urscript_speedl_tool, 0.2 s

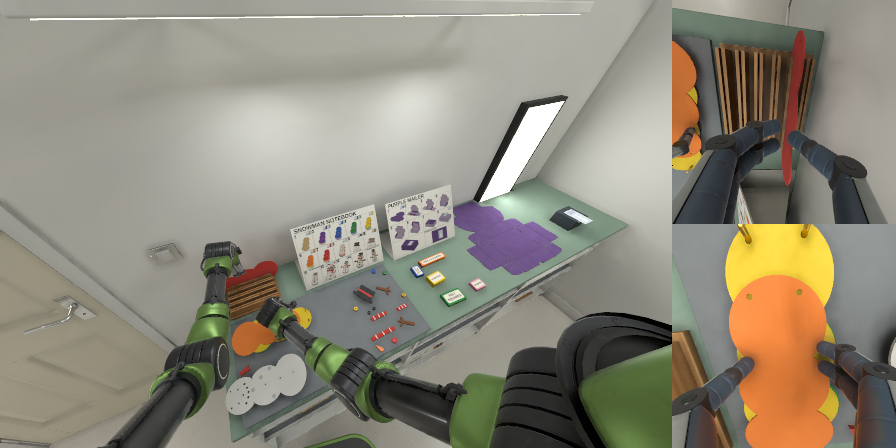R -226 922 409, 1 100 0, 40 0 -92, 68, tips 0 -41 145, 12 43 146, -12 44 146. L -397 793 582, 4 99 13, -42 -11 90, 7, tips 0 13 146, 12 -12 146, -12 -11 147. Base. Camera 1819, 0 68 73, 100 0 0

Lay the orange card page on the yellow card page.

speedl(in_tool([0.003, 0.001, -0.030, 0.00, 0.00, 0.00]), a=5) # right
rq_move(148) # right
set_thumb([0.000, 0.000, 0.000]) # right
set_index([0.000, 0.000, 0.000]) # right
set_middle([0.000, 0.000, 0.000]) # right
speedl(in_tool([0.000, 0.000, 0.000, 0.00, 0.00, 0.00]), a=5) # left
rq_move(239) # left
set_thumb([0.000, 0.000, 0.000]) # left
set_index([0.000, 0.000, 0.000]) # left
set_middle([0.000, 0.000, 0.000]) # left
set_base([0.000, 0.000, 0.00])
